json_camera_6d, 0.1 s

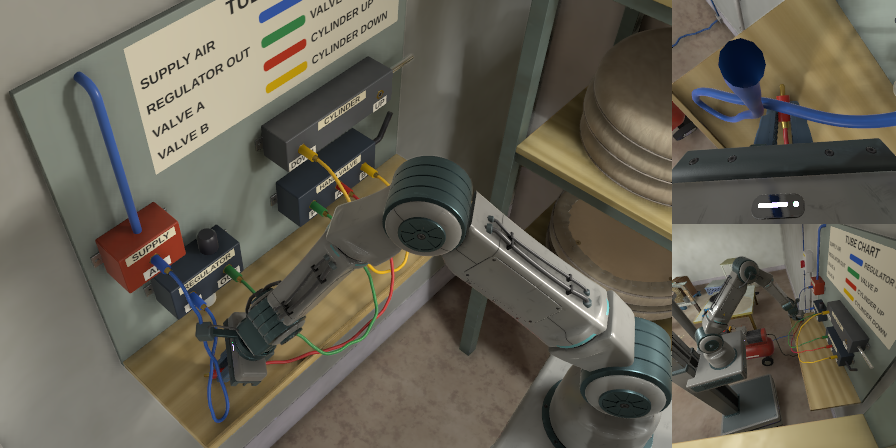R -194 252 1324, -47 51 72, -18 -86 48, 14. Base. Camera 1179, -1 -66 -75
{"arm": {"position": [-0.194, 0.252, 1.324], "rotation": [-0.865, -0.094, -0.493, -0.181, -0.857, 0.482], "gripper": 0.014}, "base": [0.000, 0.000, 0.000]}

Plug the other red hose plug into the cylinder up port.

{"arm": {"position": [-0.165, 0.244, 1.294], "rotation": [-0.879, -0.122, -0.461, -0.141, -0.858, 0.494], "gripper": 0.000}, "base": [0.000, 0.000, 0.000]}
